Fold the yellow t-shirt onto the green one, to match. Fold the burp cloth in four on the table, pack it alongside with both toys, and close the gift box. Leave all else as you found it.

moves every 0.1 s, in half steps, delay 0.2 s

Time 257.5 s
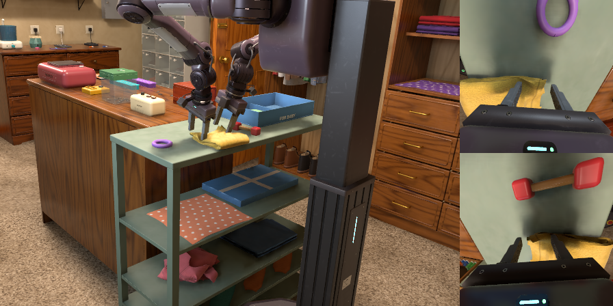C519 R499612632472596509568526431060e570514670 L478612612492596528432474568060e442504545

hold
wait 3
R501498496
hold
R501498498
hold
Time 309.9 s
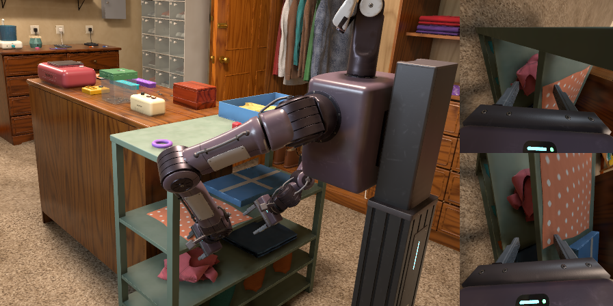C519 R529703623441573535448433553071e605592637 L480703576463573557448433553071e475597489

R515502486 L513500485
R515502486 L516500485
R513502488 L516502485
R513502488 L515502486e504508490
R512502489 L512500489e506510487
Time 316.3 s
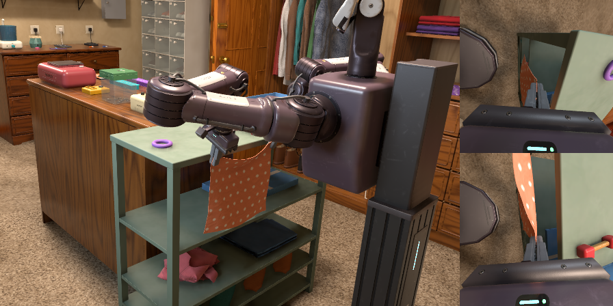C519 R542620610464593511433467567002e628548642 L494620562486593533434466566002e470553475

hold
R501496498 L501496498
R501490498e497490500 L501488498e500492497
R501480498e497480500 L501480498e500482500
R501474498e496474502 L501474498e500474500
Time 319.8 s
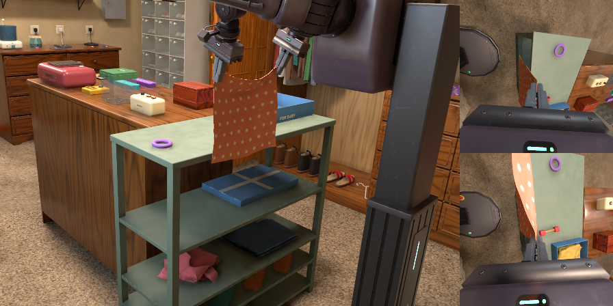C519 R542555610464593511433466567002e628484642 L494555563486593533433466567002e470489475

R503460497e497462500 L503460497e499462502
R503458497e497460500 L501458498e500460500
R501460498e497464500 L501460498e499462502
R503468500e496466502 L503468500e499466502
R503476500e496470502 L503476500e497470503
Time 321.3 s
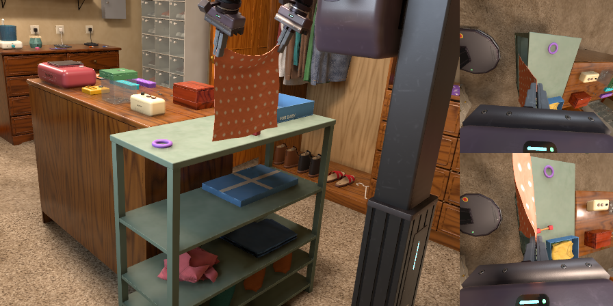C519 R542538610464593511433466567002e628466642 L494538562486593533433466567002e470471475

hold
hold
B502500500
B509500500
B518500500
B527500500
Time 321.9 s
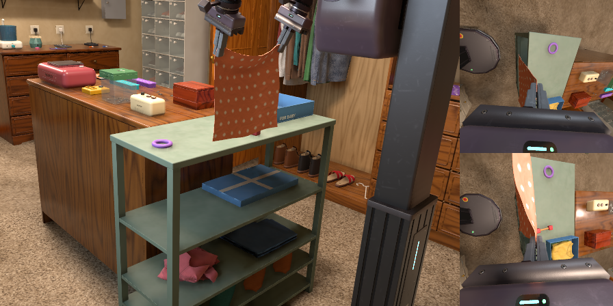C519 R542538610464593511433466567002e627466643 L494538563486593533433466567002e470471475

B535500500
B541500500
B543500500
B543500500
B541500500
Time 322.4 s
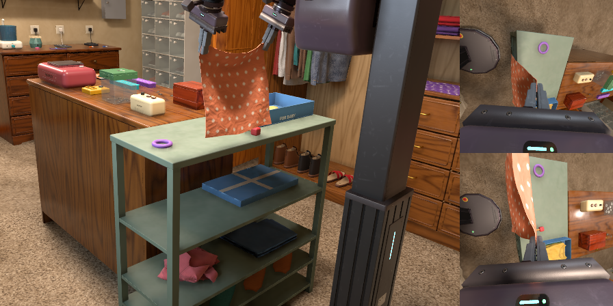C519 R528538624464593511433467567002e616466654 L480538576486593533433466567002e459471487

B538500500
B532500500
B525500500
B516500500
hold
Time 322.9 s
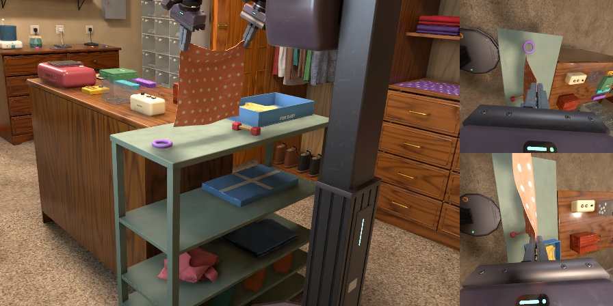C519 R514538638464593511433467567002e601466669 L466538591486593533433466567002e443471502

hold
hold
hold
hold
R495502506
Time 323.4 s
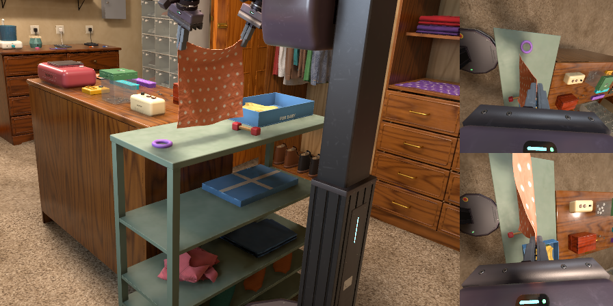C519 R513538639464593511433466566002e598466672 L465538591486593533434466566002e441471504

hold
hold
hold
hold
hold
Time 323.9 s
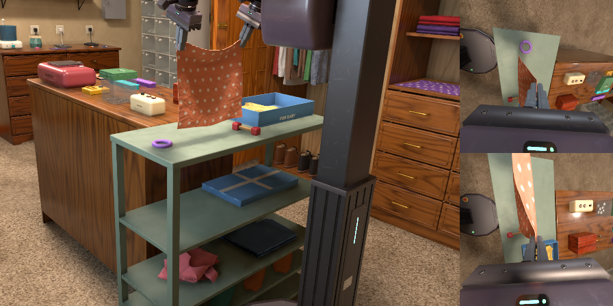C519 R512538641464593511433467567002e598466672 L464538593486593533433467567002e441471505

hold
hold
hold
hold
hold
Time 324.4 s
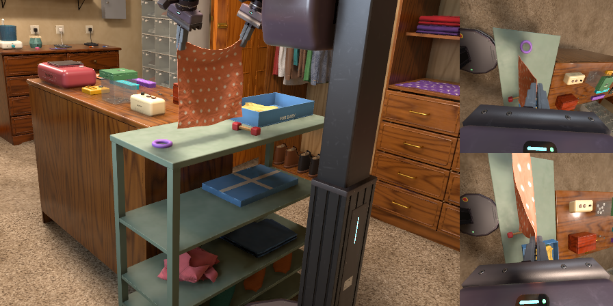C519 R512538640464593511433466567002e598466672 L464538592486593533433466567002e441471505

hold
hold
hold
hold
hold
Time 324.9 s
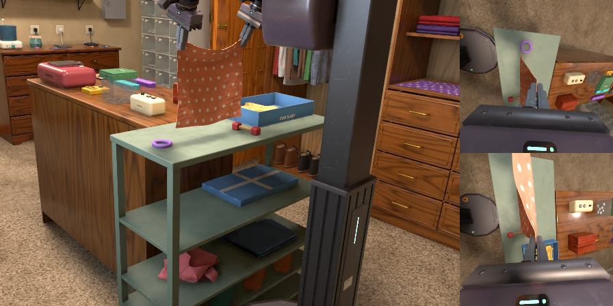C519 R512538640464593511433466567002e598466672 L464538592486593533433466567002e441471505

hold
hold
hold
hold
hold
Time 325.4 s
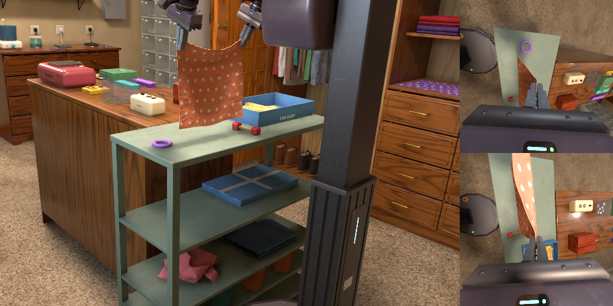C519 R512538640464593511433466567002e598466672 L464538592486593533433466567002e441471505

hold
hold
hold
hold
hold
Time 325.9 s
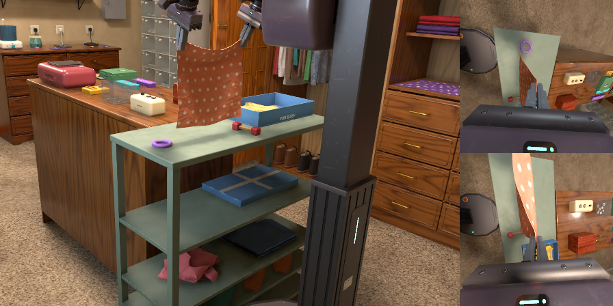C519 R512538640464593511433466567002e598466672 L464538592486593533433466567002e441471505

hold
hold
hold
hold
hold
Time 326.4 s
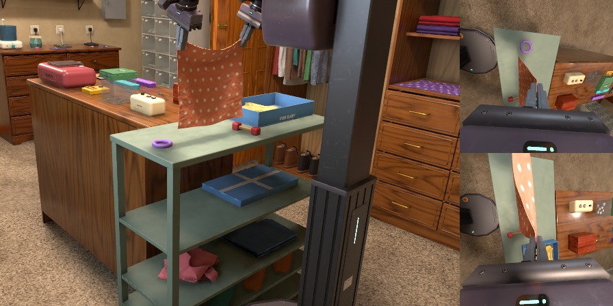C519 R512538640464593511433466567002e598466672 L464538592486593533433466567002e441471505

R508500491500508500500e490486496 L493500505500508500500e501496496
R512500484498518499500e480470493 L484500512500518500500e504492490
R513500476498522499500e472464489 L480500517500522497500e502496494
R514500475497524497500e469462487 L479500518498524499500
R515500473497526497500e466458484 L477500520498526499500
R514502472495528496500e459462483 L479500524498528499500
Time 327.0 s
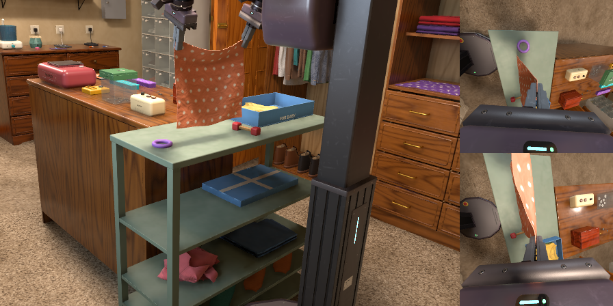C519 R514538637466593514441467574002e595460671 L461538595490594534441467574002e441470503

R515502468495528496500e456468483 L482502527498528499500
R513502466496530499500e455466479 L482502530496530499500
R510500464496532499500e453460472 L482500530496532499500
R510502461494532498500e452458466 L484500534497532500500
R507502458493534499500e452460464 L485500535497532500500
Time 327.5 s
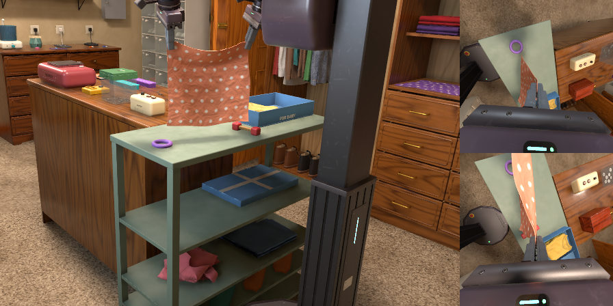C519 R517539629473594519462471588002e584450666 L455539602501594533462470588002e440470507

R504500459493534499500e451472465 L488500535497534500500
R503500457493534499500e450488472 L490502536497534500500
R498502456494536500500e446496474 L493502539497534500500
R496502456494536500500e450488467 L496500539497534500500
R494502458494534500500e458480460 L498500538496536502500
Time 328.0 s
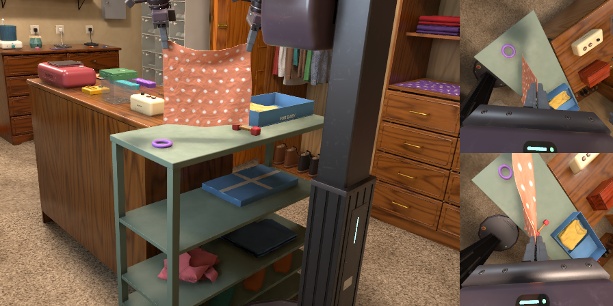C519 R518539618481596521491477597002e570440656 L450540612512595528491473596002e440468519

R493502457493534502500e461486463 L501500538496536502500
R491502458493534502500 L505500536497534500500
R487500460493534502500 L507500535499532502500e520482565
R486500461495534503500 L508500533497532503500e527474566
R485502463496532502500 L511500533497532503500e530476566
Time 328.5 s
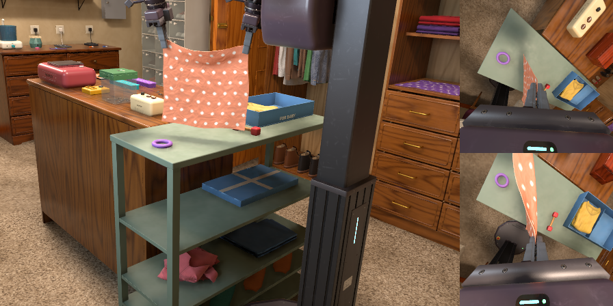C519 R515540606488597521524482596002e557437646 L449540623520596519524477594002e442465536

R482502466496530502500e469498468 L512500532497530503500e529488565
R481502467495530503500e479488463 L513500527497528503500
R479500469496528505500e481494470 L514502523497528503500
R480500472496526505500 L517500523499526502500
R481500476496524502500 L516500522499524502500
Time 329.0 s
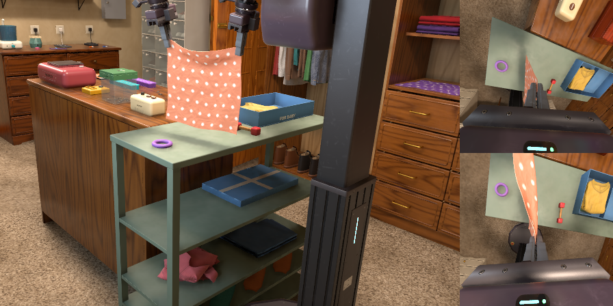C519 R509541597492598520552487585002e548437638 L451541632522597510551480584002e449460552

R483500480496522502500 L515500519499522502500
R485500481497518503500 L514500515499520502500
R492500488500510503500 L509498508499512502500
L507498501
R504498498500502500500
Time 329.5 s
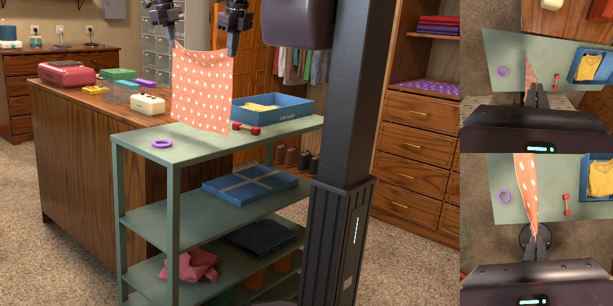C519 R503541590494598518569491572002e542439633 L454542638522597503569482571002e457459562

hold
R503500500
hold
R503500503 L503500500
R503500503
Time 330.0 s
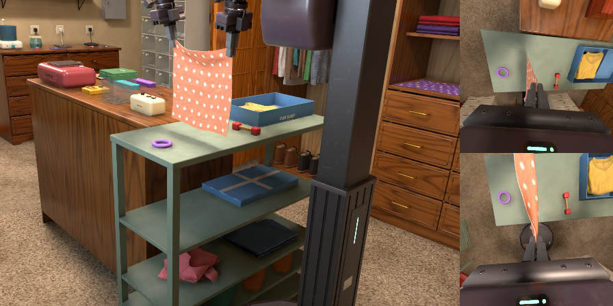C519 R503542590494598519571491570002e542439632 L454541638522597503570482569002e457458563

L504500498
hold
hold
hold
R506510500 L504508498
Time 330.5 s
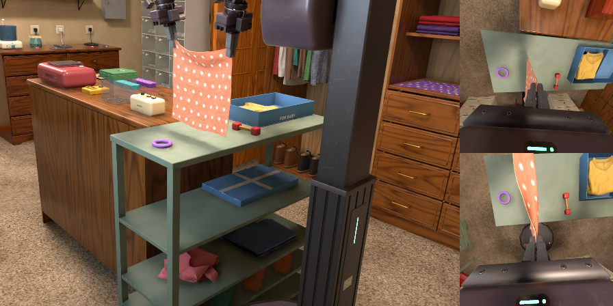C519 R503542590494598519571491570002e542439632 L454542639522597503570482569002e457459563

R506522502 L506520500
R506532502 L507532501
R507538504 L507540504
R512538508 L512538508
R518534513 L518534513
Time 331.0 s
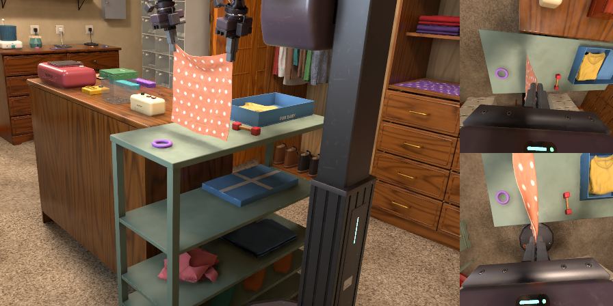C519 R503546590494598519571491570002e540441632 L455546639522597503570482570002e457461564

R524530518 L524530518
R527528521 L528528522501500498500
R527528524e507508519 L528526522504500498500
R526528525 L527528521
R524528521 L527528521503500497500
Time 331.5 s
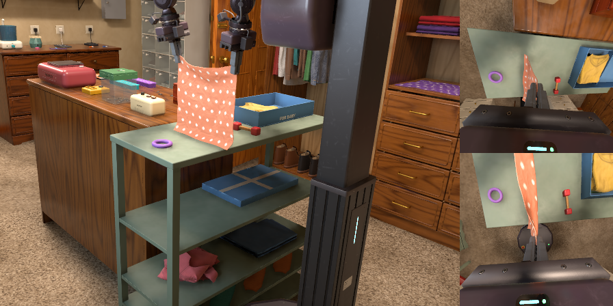C519 R508556595494598519571491570002e539446636 L459556643523597503569482570002e459467569

R526528522 L526528522503500497500
R526528522501500498500 L524528521
R527528521 L525530520504500498500
R524528521 L527528521
R524528521 L524528521503502497500
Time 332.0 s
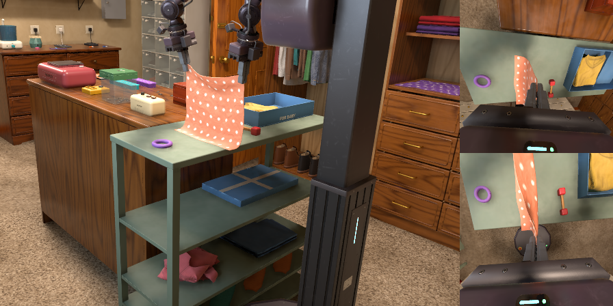C519 R514564601495598519570490570002e540449640 L466564650525597505569479569002e462474574

R526530522503500500500 L525530520503502497500
R524530521 L525530520504500498500
R523530520501500498500 L524530518504500498500
R523530520e502516510 L522530517504500498500
R523532520501500498500 L522530517505500497500
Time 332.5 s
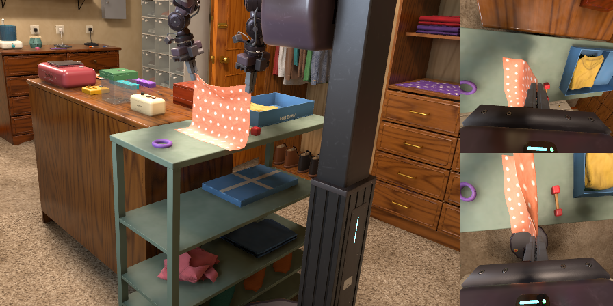C519 R521573608495598520570489570002e540454644 L472573656527596508569475568002e467481579

R524532518503500497500 L522530517504500495500
R522530517 L522530517503500497500
R521528518 L524528518504500498500
R518522516503502500500 L518522513504500498500
R512514508 L513514506
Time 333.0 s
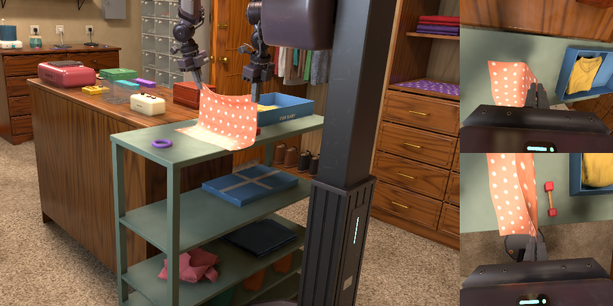C519 R527582614497598521570487570002e540459646 L478582662530595510568471567002e474488583

R504506501
hold
hold
hold
hold
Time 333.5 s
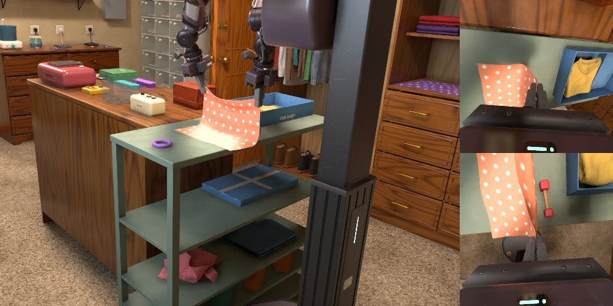C519 R529586616497597522570486570002e540462648 L481586665531594512568469567002e478492585

hold
R501498496 L501498493
R500498494 L501498490
hold
hold
hold
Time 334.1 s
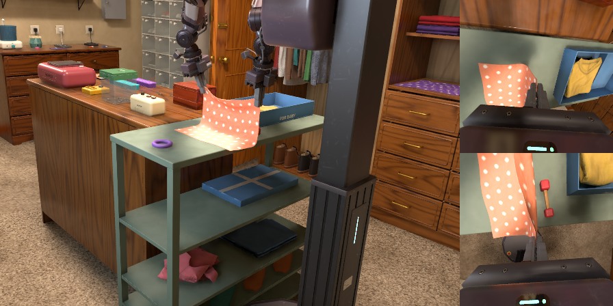C519 R529585616497597522570486570002e540462647 L480586664531594512568469567002e477492585

hold
R497502492 L496502489503500497500
R489506485 L489506482505500494500
R480512477501500498500 L481510476508500491500
R477514472 L478514470509500489500
R477516472503500497500 L477514469511500491500
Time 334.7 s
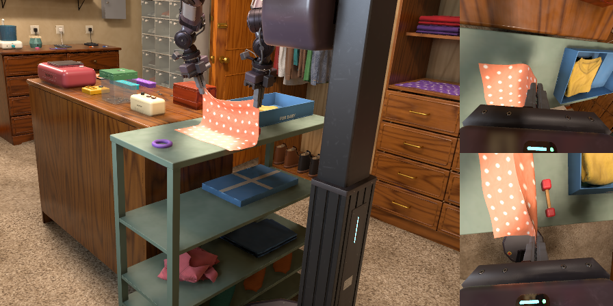C519 R528586615497597522570486570002e538463646 L479586663533593513567467567002e474492583

R478518473e479530482 L477516472511500491500
R480520474501500498500e485544493 L480518474511500491500
R480522477503500500500e490552502 L484520476509500489500
R482524479503500500500e488552495 L483522477508500491500
R483524480501500498500e489544491 L483524477509500492500
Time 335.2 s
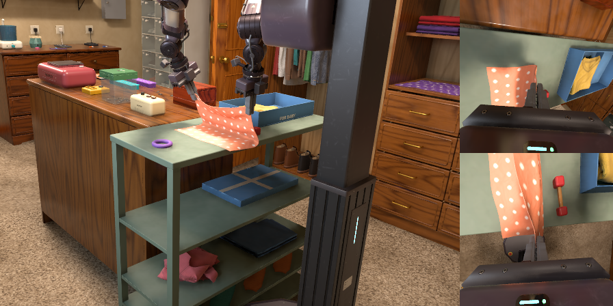C519 R521591608500597524570483570002e532471641 L472591656541588522563455563002e462496573

R482524479503500497500e491544489 L483524477509500492500
R482524479 L483524477509500492500
R485528481503500500500e492542482 L484526478508500494500
R488530484504500498500 L487528481507500492500
R488530484e495542485 L488530484507500492500
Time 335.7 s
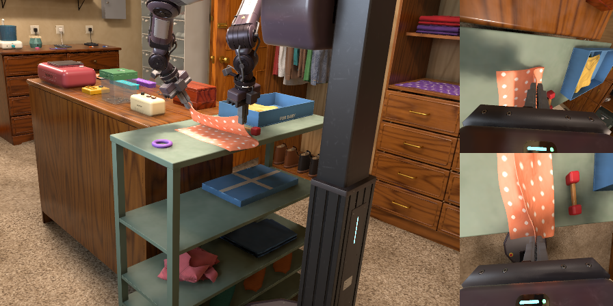C519 R515598602501597526569481569002e528483638 L467598651548583529559445559002e457501566

R488530484501500498500e499546489 L489530482508500494500
R491532486501500498500e499542486 L490530484507500495500
R491532486501500498500e500540484 L489530485505500494500
R492534488503500500500e505546488 L493534486505500494500
R492532491503500500500e503540484 L495534488507498495500
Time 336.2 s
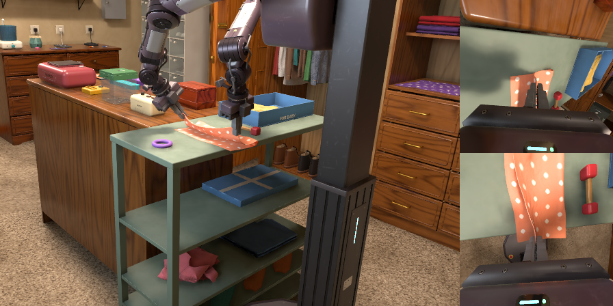C519 R511607598503596528569478569002e527495633 L462607646554577534556437555002e458509563

R495526493e502528489 L497526492
R498516496e504520495 L500514494501500498500
Re504512501 L503504497
R503500500500502500500
hold
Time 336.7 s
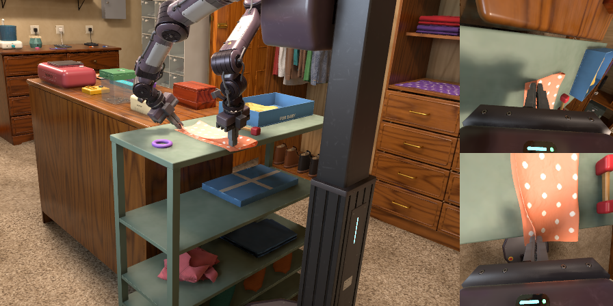C519 R509615595504596529568476569002e528505629 L460615644557574537553433553002e464517565

L504498495
hold
hold
R504500501
hold
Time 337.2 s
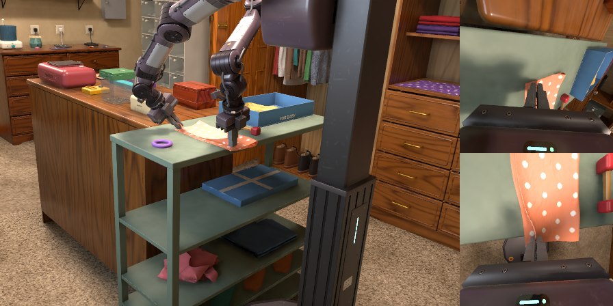C519 R509615595504596529569476568002e528505629 L460615644557574537553433552002e464517565

hold
R503498500501500498500
hold
R503500500500500500500
hold
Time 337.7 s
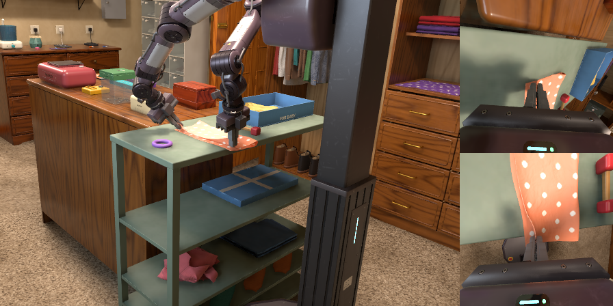C519 R509615596505595530569475568002e528506629 L460615644557574537553433553002e464517565

R503500500500500500510 L507496498500500500510
R500500497500500500507 L508494499500500500507
R497500495500500500516 L509490502500500500514
R495500493 L509488502
R495500493500500500525 L507490498500500500508
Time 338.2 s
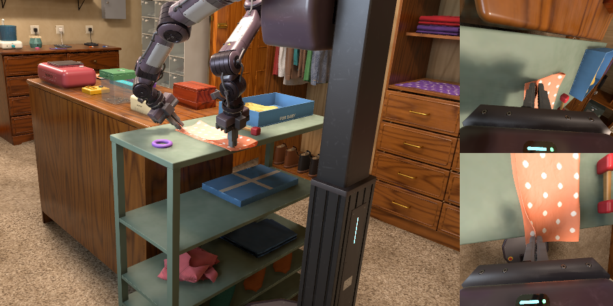C519 R508616595505595529569475569002e528506629 L460615645557573537552433552011e464517565

R495500493
R494500492500500500528 L502492494502500501503
R494500492 L499492492
R497498492500500500526 L493494486
R497494492 L490496484
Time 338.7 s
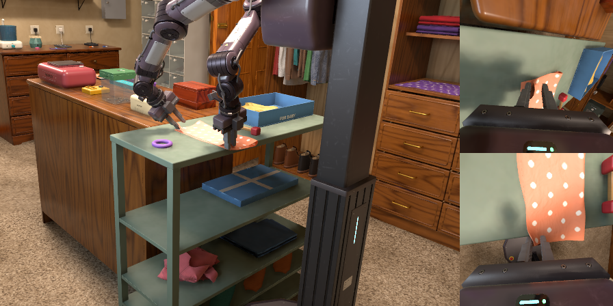C519 R506616593505595529568475569023e527506626 L460613644557573537553433552022e462515564

R495490493499500502504 L487494481
R497486495 L486492480
R498480496502500501504 L487486481500500500504
R502474494 L489476482
R508470491500500500504 L495466482500500500510
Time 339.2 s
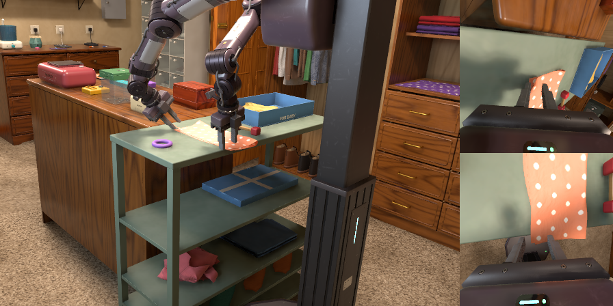C519 R504614591505596529569476569050e526506625 L456612640557573537553433552022e459514561

R511468491 L503456481
R516470490500500500504 L514450481499500502518
R522474490 L521450482
R521482494 L522462484
R513490498 L512480492
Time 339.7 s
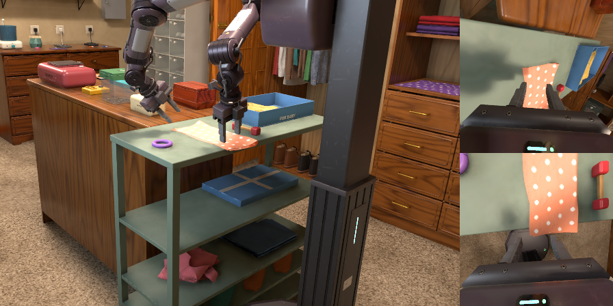C519 R507606589505596529568476569058e525502626 L456602635556574537553433552040e449506552

hold
hold
R502500501
hold
hold
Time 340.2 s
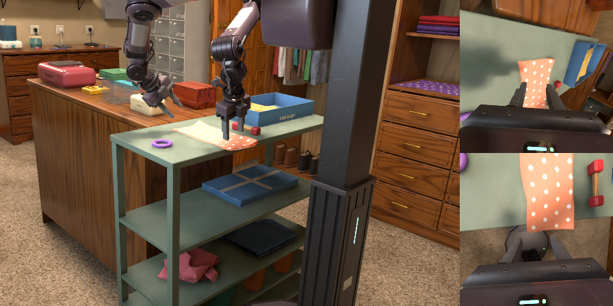C519 R508604588505596529569476569058e525501627 L457598634556574537553433552040e446503547

L506498502
hold
hold
hold
hold
